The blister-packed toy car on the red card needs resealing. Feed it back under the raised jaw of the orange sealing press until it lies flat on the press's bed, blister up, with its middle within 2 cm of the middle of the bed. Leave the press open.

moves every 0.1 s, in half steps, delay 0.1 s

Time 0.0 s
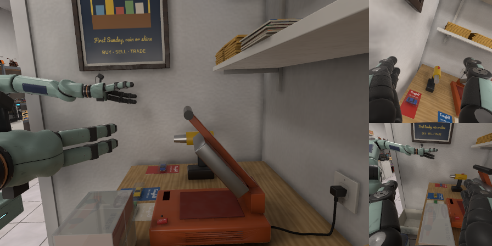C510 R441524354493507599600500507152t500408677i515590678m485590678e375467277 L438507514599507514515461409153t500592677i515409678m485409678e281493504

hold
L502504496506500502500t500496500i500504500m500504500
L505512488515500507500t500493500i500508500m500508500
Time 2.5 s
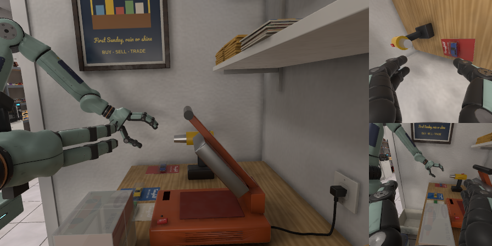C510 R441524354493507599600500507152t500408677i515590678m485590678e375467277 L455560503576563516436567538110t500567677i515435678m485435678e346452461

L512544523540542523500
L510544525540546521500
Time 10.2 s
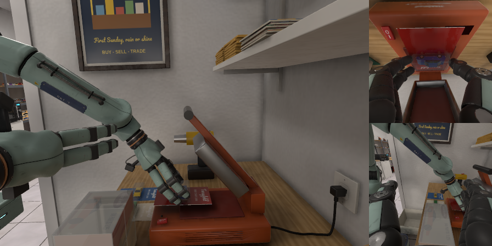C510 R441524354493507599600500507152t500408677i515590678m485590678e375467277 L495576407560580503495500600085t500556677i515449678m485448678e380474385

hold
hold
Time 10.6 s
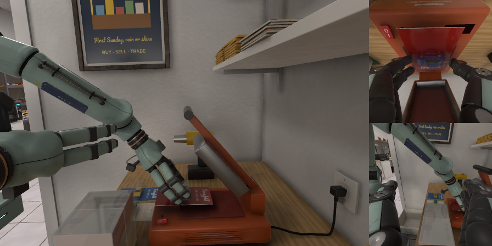C510 R441524354493507599600500507152t500408677i515590678m485590678e375467277 L497576407560580503495500600085t500556677i515449678m485448678e381475385

L544508499
L550508501500500498500
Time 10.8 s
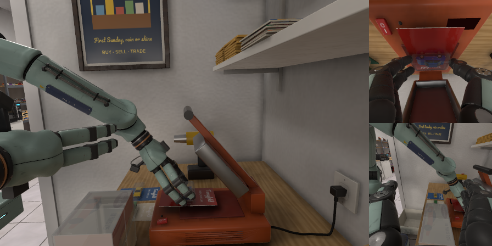C510 R441524354493507599600500507152t500408677i515590678m485590678e375467277 L500577407560580503495500600085t500556677i515449678m485448678e384478384

L550510499
L546514497
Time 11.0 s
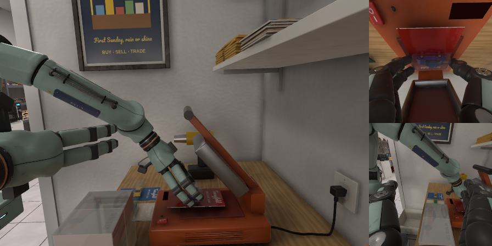C510 R441524354493507599600500507152t500408677i515590678m485590678e375467277 L507579407561580503495500600085t500556677i515449678m485448678e388482384

L538514497
L528514498
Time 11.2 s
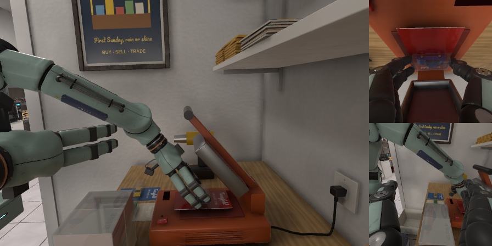C510 R441524354493507599600500507152t500408677i515590678m485590678e375467277 L511580406560580503495500600085t500556677i515449678m485448678e391486383

L518512501
L512510501
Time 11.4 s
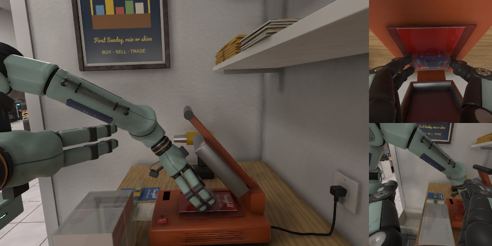C510 R441524354493507599600500507152t500408677i515590678m485590678e375467277 L512582406561580503495500600085t500556677i515449678m485448678e393488384

hold
hold
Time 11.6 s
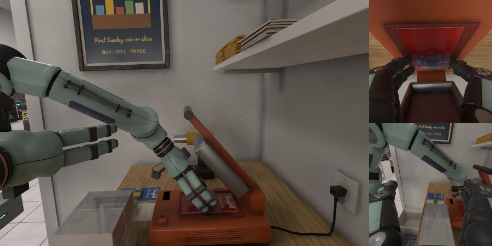C510 R441524354493507599600500507152t500408677i515590678m485590678e375467277 L513582406561579503495500600085t500556677i515449678m485448678e393489384

hold
Lt500488499i500509499m500510499
Lt500496500i500503500m500503500
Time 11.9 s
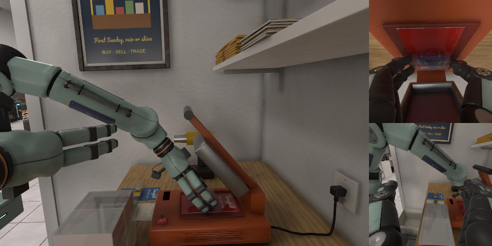C510 R441524354493507599600500507152t500408677i515590678m485590678e375467277 L513582406561579503495500600086t500556676i515449678m485448678e393488384

L500502500500500502500t500501500i500499500m500499500
hold
Lt500501500i500499500m500499500
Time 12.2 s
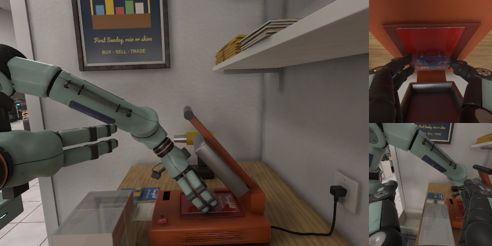C510 R441524354493507599600500507152t500408677i515590678m485590678e375467277 L513582406560580503495500600088t500557676i515448678m485446678e394489384

Li500499500m500499500
Lt500503500i500497500m500497500
L500500500t500507500i500491500m500492500
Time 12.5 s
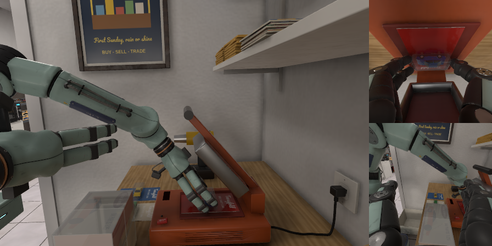C510 R441524354493507599600500507152t500408677i515590678m485590678e375467277 L513582406560580503495500600091t500559677i515447678m485445678e394489384

L494494500t500510500i500485500m500490500
L488488499500500498500t500511500i500481500m500489500
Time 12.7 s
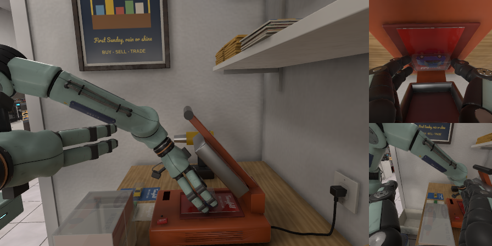C510 R441524354493507599600500507152t500408677i515590678m485590678e375467277 L513582406560580503495500600102t500564677i515440678m485440678e393488384

L478478500t500510500i500486500m500489500
L468470500t500510500i500490500m500489500
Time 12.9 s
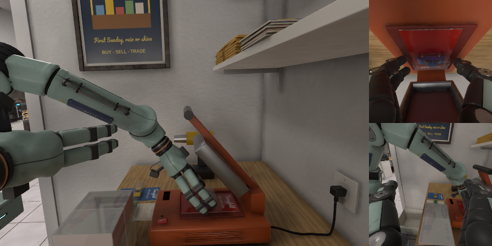C510 R441524354492507599600500508152t500408677i515590678m485590678e375467277 L510579406561579503495501600120t500572677i515428678m485432678e391486384

L458462501t500512500i500492500m500488500
L448456500500500502500t500509500i500493500m500490500
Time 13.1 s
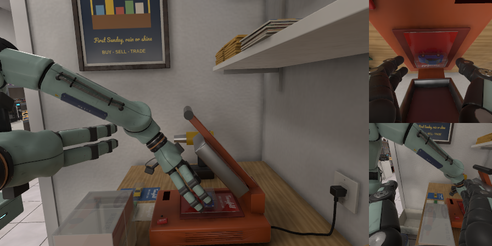C510 R441524354492507599600500508152t500408677i515590678m485590678e375467277 L506576406561579503495501600129t500576677i515425678m485426678e387481384

L438452498500500504500i500495500m500493500
L434450501500500506500t500502500e441452494
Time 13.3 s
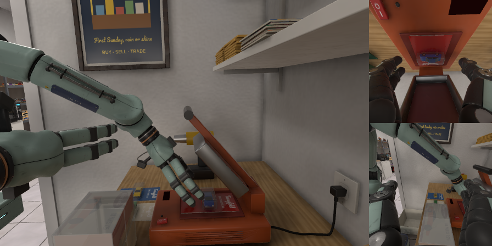C510 R441524354492507599600500508152t500408677i515590678m485590678e375467277 L500571406560580502495501600139t500582677i515420678m485421678e381476383

L434450501e440456496
L438454502500500506500e441462492
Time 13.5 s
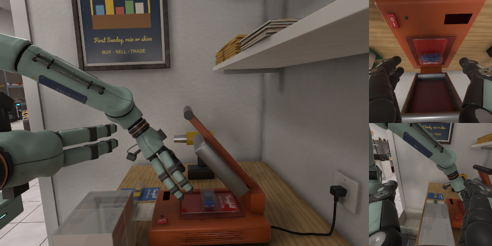C510 R441524354492507599600500508152t500408677i515590678m485590678e375467277 L491564406559581502495501600141t500582677i515420678m485419678e374470383

L444462500e449472491
L454468499500498504500e457478493
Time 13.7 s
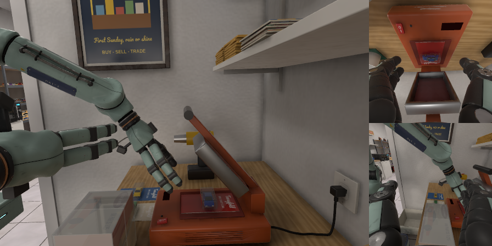C510 R441524354492507599600500508152t500408677i515590678m485590678e375467277 L486561406558581502495501600141t500583677i515420678m485419678e368467383

L466476500
L478482502
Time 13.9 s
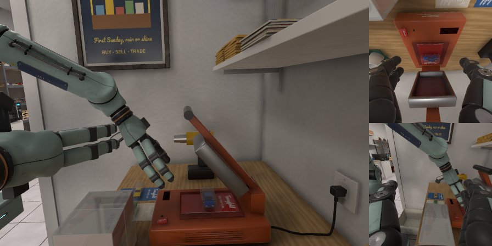C510 R441524354492507599600500508152t500408677i515590678m485590678e375467277 L482558406558582502495501600141t500583677i515420678m485419678e364465382

L490492501
L498498500500500502500
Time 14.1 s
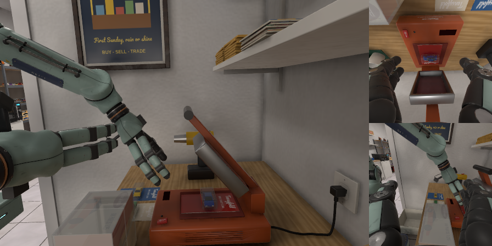C510 R441524354492507599600500508152t500408677i515590678m485590678e375467277 L481557406557582503495501600141t500583677i515420678m485419678e363464382

L500500500
hold
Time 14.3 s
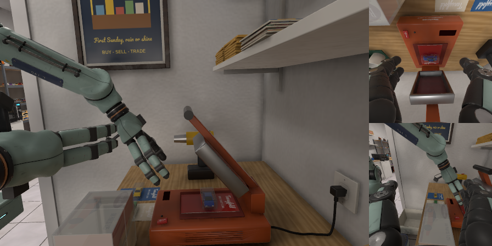C510 R441524354492507599600500507152t500408677i515590678m485590678e375467277 L481557406557582502495501600141t500583677i515420678m485419678e363464382

hold
hold
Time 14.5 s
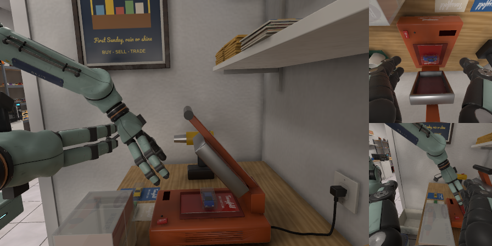C510 R441524354493507599600500507152t500408677i515590678m485590678e375467277 L481557406557582503495501600141t500583677i515420678m485419678e363464382

hold
hold
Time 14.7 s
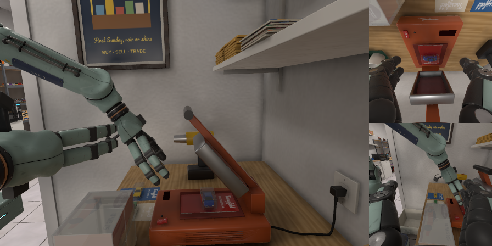C510 R441524354493507599600500507152t500408677i515590678m485590678e375467277 L481557406557582503495501600141t500583677i515420678m485419678e363464382

hold
hold
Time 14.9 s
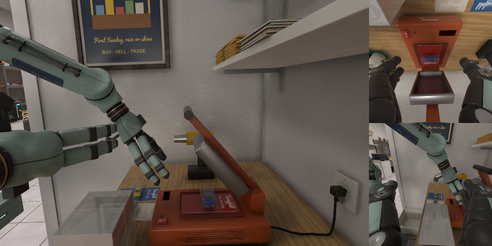C510 R441524354493507599600500507152t500408677i515590678m485590678e375467277 L481557406557582503495501600141t500583677i515420678m485419678e363464382

hold
hold
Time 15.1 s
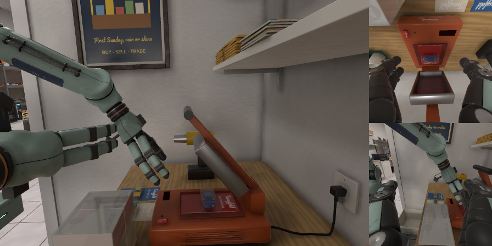C510 R441524354493507599600500507152t500408677i515590678m485590678e375467277 L481557406557582503495501600141t500583677i515420678m485419678e363464382

done
